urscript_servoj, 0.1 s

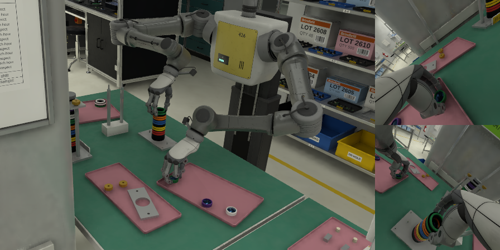R joints 75 42 -69 122 -133 92 -91, 514 -35 139, 0 0 -100, 100 5 0, 49, tips 13 17 134, 26 81 136, 7 83 135, -11 46 60. L joints 46 53 -66 107 28 -64 72, 671 226 20, 0 0 -100, -100 2 0, 31, tips 15 -27 134, 25 -74 136, 7 -74 136, -11 -43 72. Torso joints 713. Base. Camera 1483 1000 755, -67 -61 -43, -70 71 9
servoj([1.3016, 0.7328, -1.2070, 2.1244, -2.3253, 1.6055, -1.5817]) # right
rq_move(134) # right
set_thumb([0.013, 0.017, 0.134]) # right
set_index([0.026, 0.081, 0.136]) # right
set_middle([0.007, 0.083, 0.135]) # right
set_ring([-0.011, 0.046, 0.060]) # right
servoj([0.8091, 0.9325, -1.1575, 1.8702, 0.4930, -1.1189, 1.2617]) # left
rq_move(178) # left
set_thumb([0.015, -0.027, 0.134]) # left
set_index([0.025, -0.074, 0.136]) # left
set_middle([0.007, -0.074, 0.136]) # left
set_ring([-0.011, -0.043, 0.072]) # left
set_torso([0.713])
set_base([0.000, 0.000, 0.0000])

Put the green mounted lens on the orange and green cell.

rq_move(130) # right
set_thumb([0.013, 0.016, 0.134]) # right
set_index([0.026, 0.082, 0.136]) # right
set_middle([0.007, 0.084, 0.135]) # right
rq_move(219) # left
set_thumb([0.015, -0.030, 0.134]) # left
set_index([0.025, -0.071, 0.136]) # left
set_middle([0.007, -0.070, 0.136]) # left
set_ring([-0.012, -0.043, 0.071]) # left
set_base([0.000, 0.000, 0.0001])
